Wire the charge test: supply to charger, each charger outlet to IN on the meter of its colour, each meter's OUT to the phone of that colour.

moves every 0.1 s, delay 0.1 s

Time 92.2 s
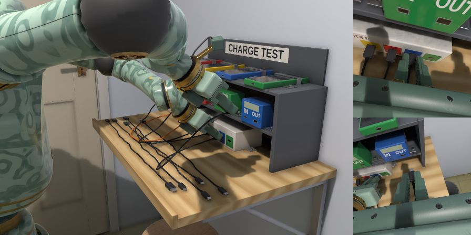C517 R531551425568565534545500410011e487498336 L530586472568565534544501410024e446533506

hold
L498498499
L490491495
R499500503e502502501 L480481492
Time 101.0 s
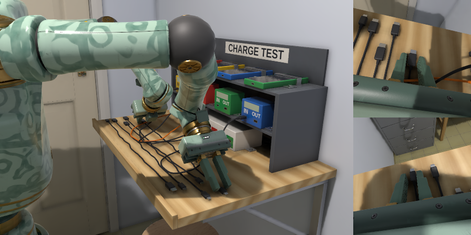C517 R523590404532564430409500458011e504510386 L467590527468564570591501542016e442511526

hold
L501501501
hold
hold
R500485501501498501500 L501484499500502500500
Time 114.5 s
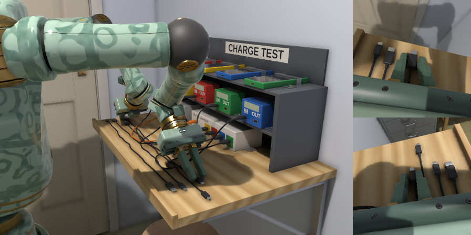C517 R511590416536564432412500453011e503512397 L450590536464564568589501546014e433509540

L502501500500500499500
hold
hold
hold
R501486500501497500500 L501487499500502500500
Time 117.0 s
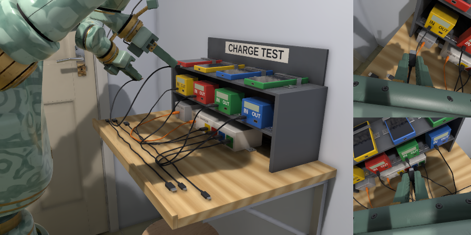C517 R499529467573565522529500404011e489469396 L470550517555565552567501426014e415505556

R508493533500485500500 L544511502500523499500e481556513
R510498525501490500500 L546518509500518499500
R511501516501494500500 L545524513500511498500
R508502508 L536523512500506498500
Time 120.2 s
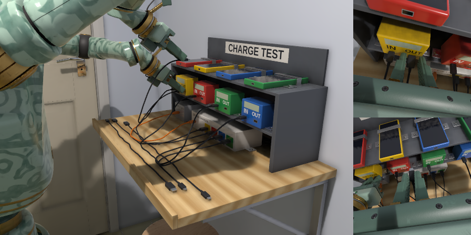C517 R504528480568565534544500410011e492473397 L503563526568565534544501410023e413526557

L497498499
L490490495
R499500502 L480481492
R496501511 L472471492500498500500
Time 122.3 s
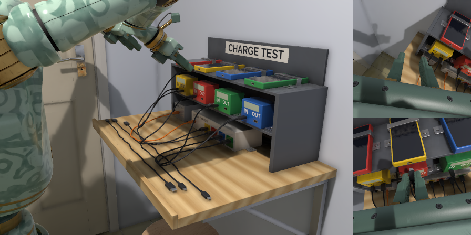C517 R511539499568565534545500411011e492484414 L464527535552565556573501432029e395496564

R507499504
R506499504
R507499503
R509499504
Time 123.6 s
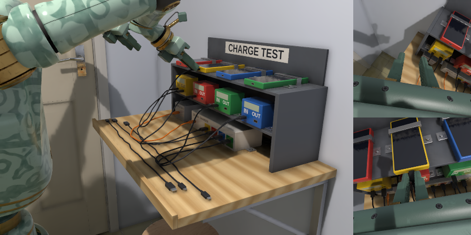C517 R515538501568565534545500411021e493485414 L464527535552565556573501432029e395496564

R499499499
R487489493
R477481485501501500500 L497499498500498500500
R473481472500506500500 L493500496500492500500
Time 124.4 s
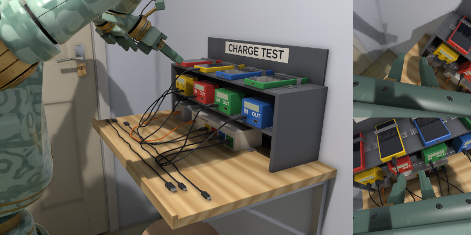C517 R499531478574564520525501403029e488470407 L460528534540564565585501447029e399485559

R490503440499521500500 L489510497500481501503
R499505441499520500500 L489514493500477500500
R505507445499519501503 L490517491500476500503
R509509449499520501500 L493516490500479500500
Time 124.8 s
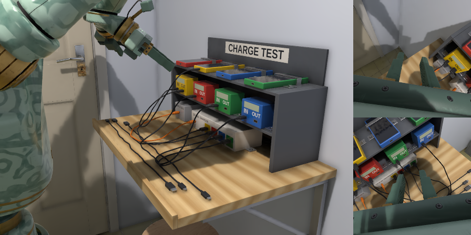C517 R497533453576565498496500400032e487466398 L455533532517564575597501476034e409473547

R512511453499522500500 L497513488500484500500
R513512454499524500500 L502507486500492500500
R513514453500525500504 L505502486
R513514452500526500500 L506500487499500500500
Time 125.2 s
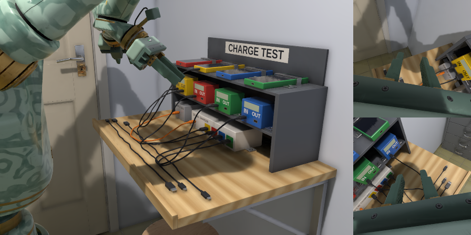C517 R503538433571565472463500407036e490468391 L456537526506563577600501491034e417469538

R513514452499525500500 L505501489499499500500
R513513454499523500500 L501506490500494500500
R512512458500520500500 L498513490500488500503
R511516463500517500500 L497524487500481500500
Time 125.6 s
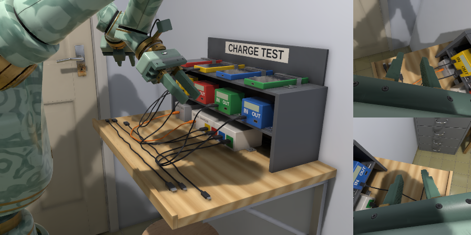C517 R509544414557565450434500425036e493473381 L457540522499564577600501501037e422468531

R509522471499515500500 L497534486500477500500e529516475
R507533479499515500500 L497544490499478500500e529528483
R505545486500515499500 L497553495499481500500e527537491
R503552493500514499500 L498556499499486499500e523541497
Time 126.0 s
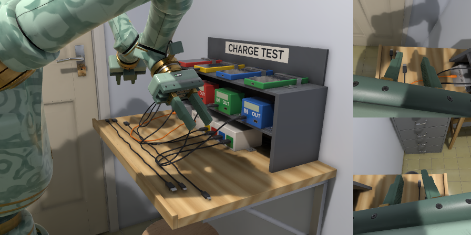C517 R512559404544564437418499442036e499484379 L455559517474563573594501533037e435480523

R502554497500512500500 L499554501499490499500
R500544499501509500500 L498543501499493499500
R500532499501506499500 L498531500499495499500
R500516499 L499515500
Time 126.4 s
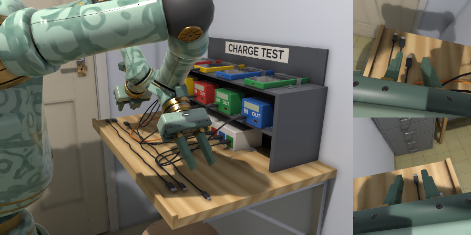C517 R513578403534564431410500455036e503500384 L455578518466564569590500544037e441494522

R499504500
L499500500500500500500
hold
R500501500500500501491 L500500501500500500492
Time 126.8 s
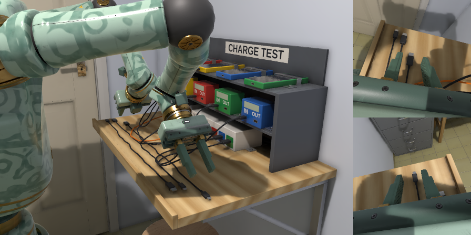C517 R513580403534564431410500456036e503501384 L455580518465564569589500545037e441496522

R501507497 L499506503e499507506
R502514494500500500483 L497514505500500500493e500514507
R502518494 L496519506e501516505
R502519495 L497519505500499500500e501516504
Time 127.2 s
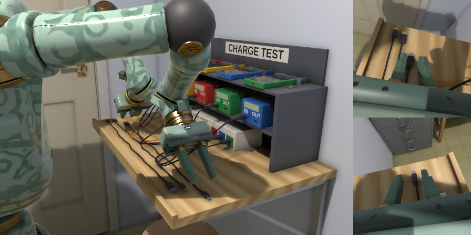C517 R513585401534564431410500456036e504505383 L454585520465564568589500545022e441500524

R501516497500499500500 L498516503
R500511499 L499511501
R499505500 L499505500
hold
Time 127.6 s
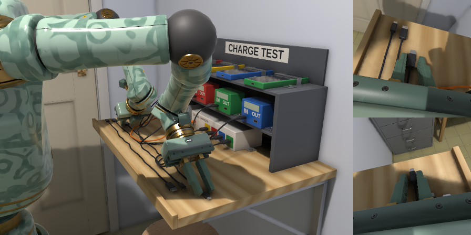C517 R514590400534564431411500455019e504508384 L454590521465564568589500546022e442505525

hold
R499502500501500500481 L499501499500500500478
hold
hold
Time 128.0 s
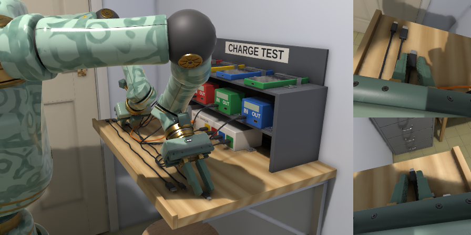C517 R513590400535564431411500455011e504508384 L453590520465564569589500546014e442505525

hold
hold
hold
R501485501501498500500 L501485499500502500500
R499468502500495500500 L500468497500505500500
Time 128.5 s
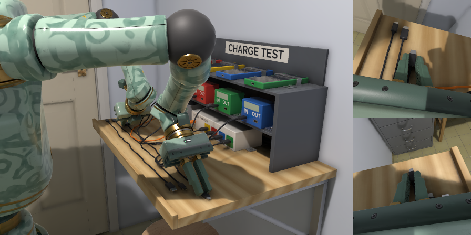C517 R513590400534564431411500455011e504506383 L453590520465564569589500545014e442503525

R494452501500492501500 L496453493500508500500
R488445500499489501500 L491446490501511501500
R481445499499484500500 L487445485501517501500e485454495
R478450499499479500500 L485450481500522501500
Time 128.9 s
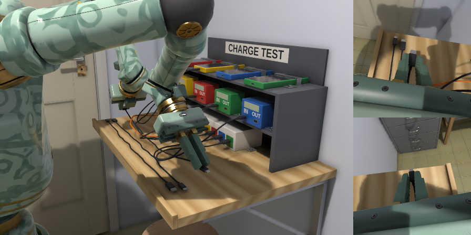C517 R510569401544565438419499442011e500488378 L452569517476564573595500531014e437484523

R488453507499476500500 L488457479500524500500
R503458517499476500500 L494465478501523500500
R513465525500475500500 L505476478501522501500
R517472529500475500500 L516486478500521501500
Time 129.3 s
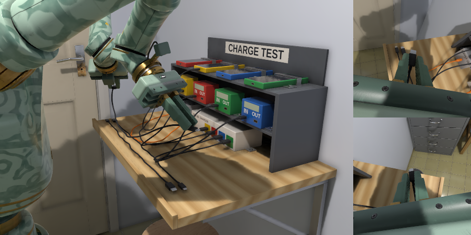C517 R508549406563565457445499417011e492474371 L448551507503564577600501496014e431471519

R516478529500476500500 L524493477500521500500e507507496
R512482526500478500500 L530498476500522500500e511515499
R509484523500480500500 L534500473500524500500e513521501
R507486521500481500500 L537500471500525499500
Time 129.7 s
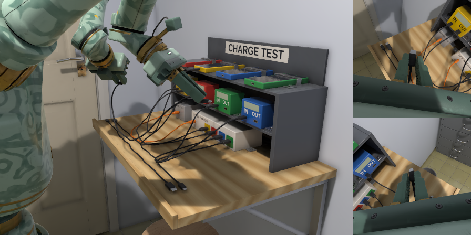C517 R514540418574565482477499403011e489471365 L459549497527564572593502464014e435476518

R504487519501482500500 L538500471499526499500
R503487519501482500500 L537500471499526500500
R501485520500481500500 L535500473500524499500e511542512
R499483521500479500500 L534501475500522499500e509547514
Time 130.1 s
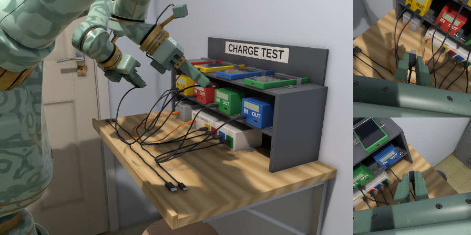C517 R516534426576565503505499400011e488472358 L476549484551565557573502432014e440491521

R495482522501476500500 L537504480499521499500
R492481521501476500500 L541506486499519499500
R494486516500482500500 L545514500500514499500
R499491513500489500500 L548520514500509499500
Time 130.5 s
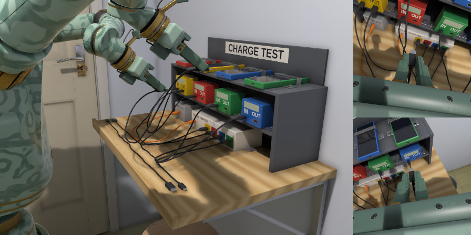C517 R514527435570565529538500408011e486475350 L493551476565565539550502413014e441515526

R507498519501495500500 L544523528
R513503527 L535522535
R511507530500500500500e510493532 L521517536
R505508527 L508511530
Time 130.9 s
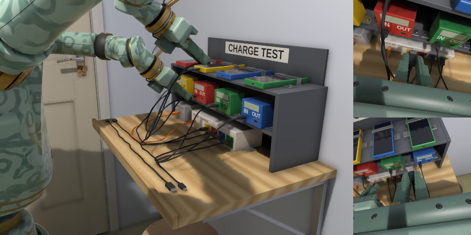C517 R518526445568565534544500410011e489474359 L510561488567565535545501411014e437526533

R500505515 L500506517
R499501504 L499502505
L500500500501500500500
hold
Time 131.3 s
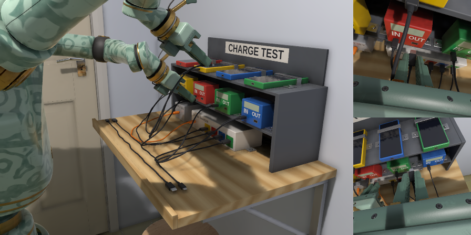C517 R518528451568565534544500410011e491474363 L511563494568565535545501411014e435527536

hold
hold
hold
L504499502500500499500
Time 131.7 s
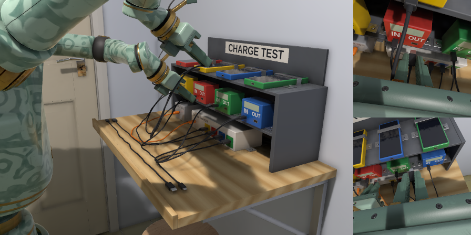C517 R518528451568565534544500410011e491474363 L511563494568565535545502411014e435527536

L508499504
L508499505
L507499504
L508499504
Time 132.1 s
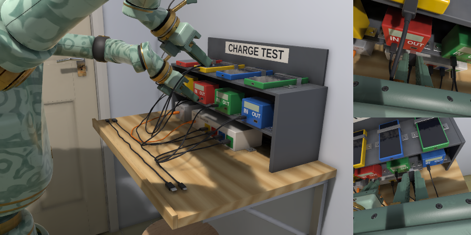C517 R518528451568565534544500410011e491474363 L514563496568564535545501411014e435526536

L508499504
L510500505
L512500506
L511500506
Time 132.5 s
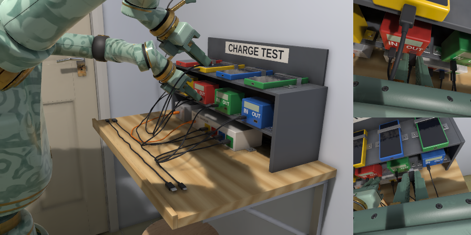C517 R518528451568565534544500410011e491474363 L516563497567565535545501411014e435526535

hold
hold
L504500503
L502500502501499498510
L501500501501500498509
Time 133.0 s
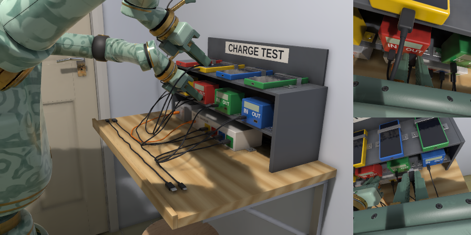C517 R518528451568565534544500410011e491474363 L517563497567565535545501411014e435526535

hold
hold
L497497498
L487488493
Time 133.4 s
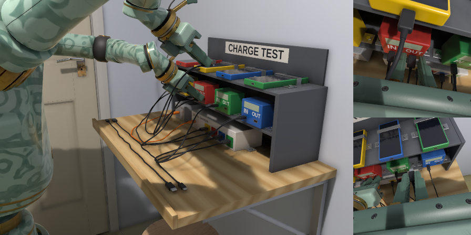C517 R518528451568565534544500410011e491474363 L517563497568564535545501411023e435526535

L476478488
L466468483
R498499502 L460462481
R494500511 L457462488500499501500e499465505
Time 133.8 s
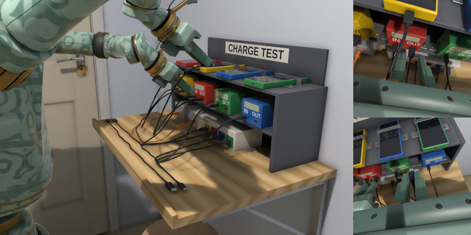C517 R518528451568565534544500410011e491473364 L505552491569564535544501410023e435520537

R489500523 L457465501500498501500
R482500539 L462474523500497501500
R476501552 L468483543500497501500
R474502557e495492564 L471487554500497500500
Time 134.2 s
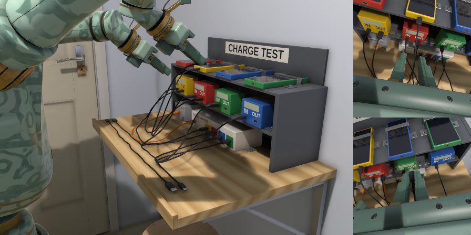C517 R513528463568565533544500410011e492470382 L489539496568564537547501412023e427508547

R474501557e491495561 L471488557500496500500
R474500554501499500500e487499558 L471488556500496501500
R475500553 L471488555501497501500
R475501554 L470488555501497500500
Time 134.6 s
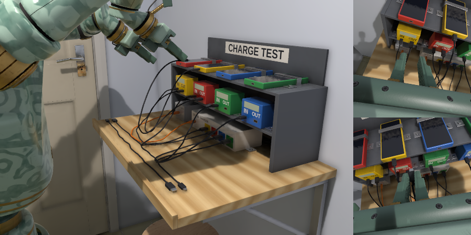C517 R502529488568565533544500410011e486469409 L476534520566565539551501414023e403509563

R475501555 L471488556501496500500
R477501553 L471488556500496500500
R481502550 L470488555500495500505
R491509544 L467489553501490500500
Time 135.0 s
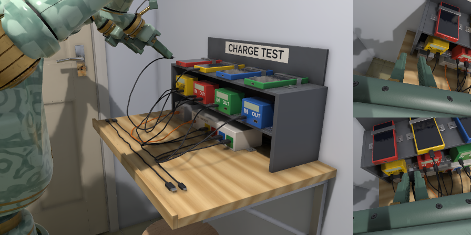C517 R491530512568566533544500410011e476475431 L464529544564565542555501416023e375512570

R503516539 L465491550501485500504
R514518526 L472495536500485500500
R518517515 L481498520500488500500
R513510506 L491499507500493500500
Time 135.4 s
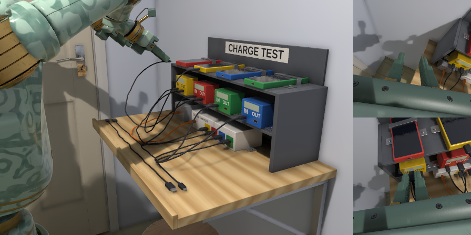C517 R493537527568566533544500410011e472485440 L450526563554564554570501429029e361511569

L498499502
hold
hold
hold
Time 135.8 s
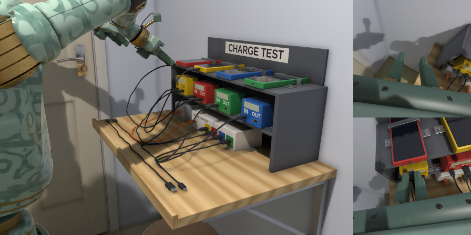C517 R495539528568565534545500411011e472486441 L449526564552564556573501431029e361511569

hold
hold
L500500498
hold
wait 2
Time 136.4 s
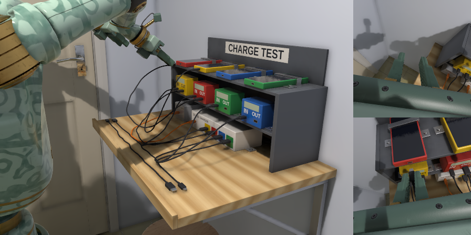C517 R495539527568565534545500411011e473486441 L449526564552564556573501431029e361511569

R503499501
R507498503500499499500
R508499504
R507499503
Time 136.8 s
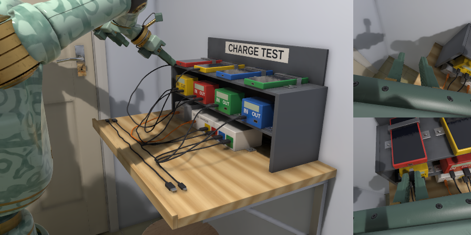C517 R497539528568565534545500411011e473487441 L449526564552564556573501431029e361511569

R506499503
R507499503
R509499504501500499500
R512499505
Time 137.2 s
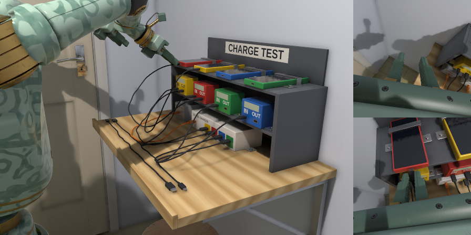C517 R499539529567566534545500411011e473488441 L449526564552564556573501431029e361511569

R511499505
hold
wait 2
R506499502
R504499501501500498510
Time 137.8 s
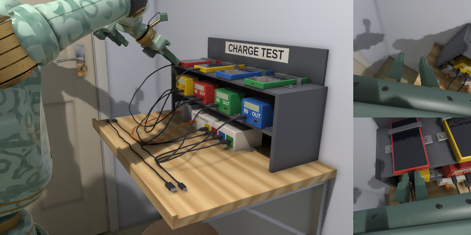C517 R500539530567566534545500411011e473488441 L449526563552564556573501431029e361511569

R504499501501500498509
R502500501501500499500
hold
R497497498
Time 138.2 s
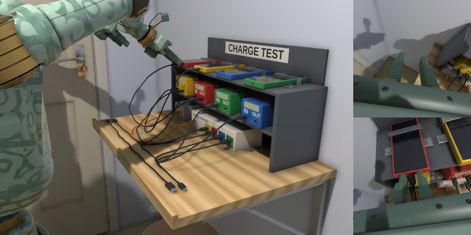C517 R501539530568565535545500411020e473488441 L450527564552564556573501431029e361511569

R488489493 L499499499500499500500
R478482485500501500500 L497500497500497500500
R473481471500505500503 L491500490500491500500
R471485458500510500505 L486500485500486500500
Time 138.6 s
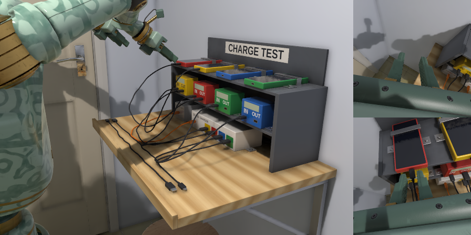C517 R495534526569564534544500410020e472480438 L448527563550565558575501434029e364510569

R471491449500514501500 L490499489501490500500
R471497446499516501503 L496499496500495500500
R474500444499517501500 L496501497499493500500
R479501442499517501500 L495504493500489501500
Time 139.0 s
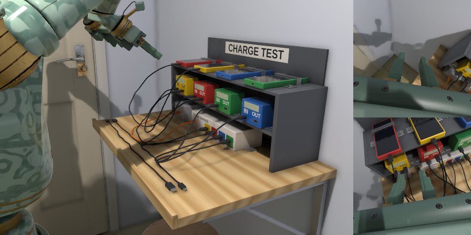C517 R482531504574565520526500403028e470469431 L445527559542564564584501445029e369507570

R489502438499518500500 L493508485500484501500e526471497
R498504436499518500503 L490511479500480500504
R506506437499518501500 L483514475500478499500e532442483
R512509438499518501500 L480518473500478500500e535438474
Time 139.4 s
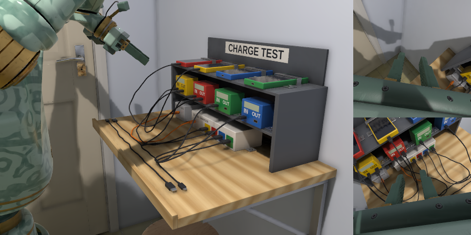C517 R478532478576565501501500400031e472463423 L441531552524564573594501467033e382490566

R515511438499521500500 L487514474500482501500e536447470
R515512438499525500504 L498509474499488500500e536462470
R514514438499527500500 L503509473499490500500
R513515439499527500500 L506509472499491500500
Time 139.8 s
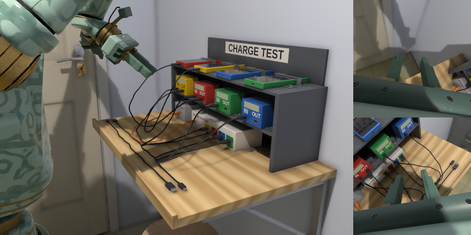C517 R485537451572565476469500405035e480464412 L437536541507563578600501491033e398471552

R512515439499527500500 L507510471499491500500
R512515441500526500500 L506511470499490500504
R512518445500524500500 L502520468499485500500
R511523452499521500503 L499531468499479500500
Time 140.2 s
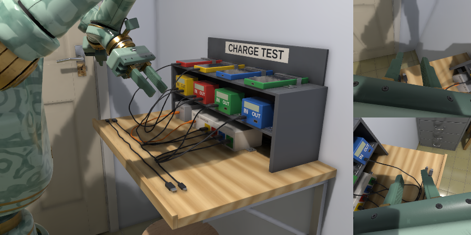C517 R490544426558565451435500424035e489469399 L439541529494563578600501507037e416467537

R509535464499518500500 L499544476499479500500e542526477
R506547478500516500500 L499554486498482500500
R503555491500515499500 L499558496498486499500
R501555497500513499500 L500555500499490499500
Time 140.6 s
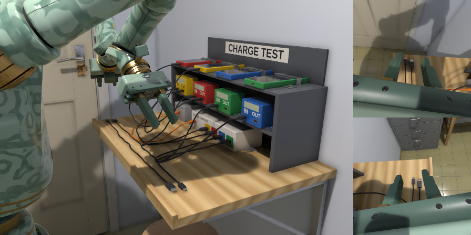C517 R494561412542565437417499444038e498486397 L439561520472563572593501536037e432482530

R499545499500509500500 L499545500499493499500e514541505
R499532500501506500500 L499532500499496499500
R499517500501503500500 L499517500499498499500
hold
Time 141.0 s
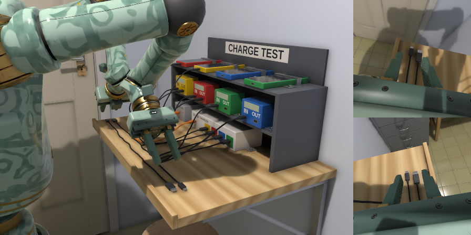C517 R494579412534564431410500455038e501499401 L439579520465564569589500545037e437495531

hold
R499499500500500500500 L500499500
hold
hold
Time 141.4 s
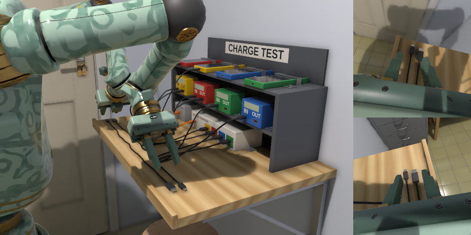C517 R494580412534564431410500456038e501499401 L439579520466564569589500545037e437495531

hold
L499499501
hold
hold
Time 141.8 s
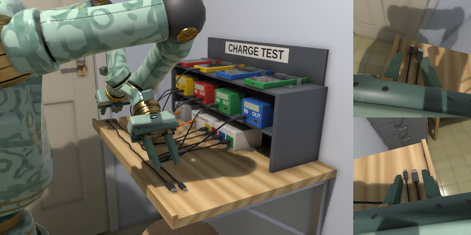C517 R494580412534564431410500456038e501499401 L439579520466564569589500545037e436495531

hold
R500506497500499500484
R500513494
R500517493
